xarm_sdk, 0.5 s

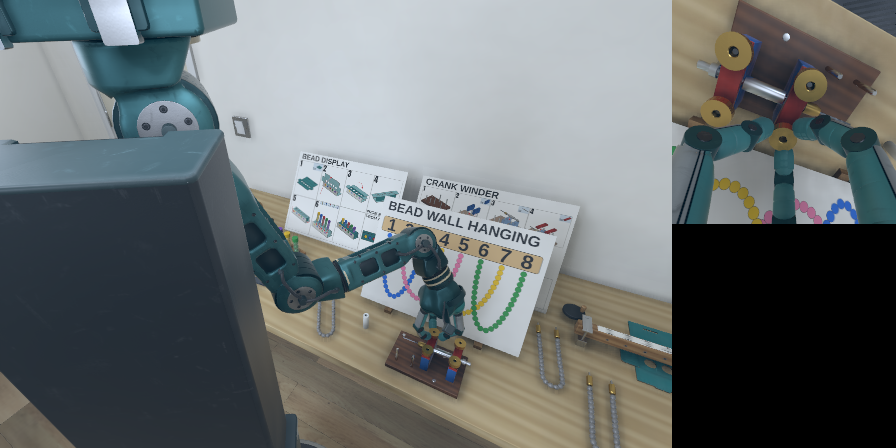R 161 -422 81, 0 0 -100, 64 77 0, 20, tips 0 -19 152, 15 9 152, -16 9 152. Base. Camera -343 -175 738, 83 -4 -56, -7 -100 -3
arm.set_servo_cartesian([160.9, -422.0, 80.5, 179.9, 0.1, 140.2])
arm.set_gripper_position(117)
arm.move_thumb(0.0, -19.4, 152.0)
arm.move_index(15.4, 8.9, 151.8)
arm.move_middle(-15.8, 9.1, 151.9)
base.move(0.0, 0.0, 0.0)

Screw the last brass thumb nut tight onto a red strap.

arm.set_servo_cartesian([160.3, -423.4, 81.6, 180.2, -0.4, 83.6])
arm.set_gripper_position(28)
arm.move_thumb(0.0, -14.9, 151.0)
arm.move_index(10.5, 5.9, 150.3)
arm.move_middle(-10.6, 6.0, 150.0)
base.move(0.2, 0.0, 0.0)
